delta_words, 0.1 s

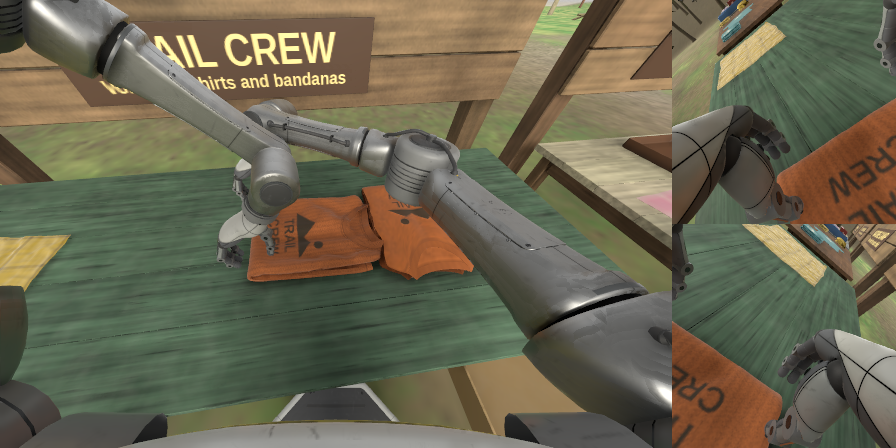R -221 443 506, 9 100 1, -99 9 -14, 56, tips 13 15 134, 25 87 136, 7 87 135, -12 87 131. L -192 443 307, 8 100 1, 99 -8 14, 56, tips 13 -15 134, 25 -87 135, 7 -88 135, -11 -87 131. Base. Head 0 48. Camera 1321, 0 75 67, 100 0 0

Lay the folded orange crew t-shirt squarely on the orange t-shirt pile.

R down 1t499500500i500500500m500500500r500500500 L down 1 close 1t500500500i500500500m500500500r500500500 B500500500 E499500
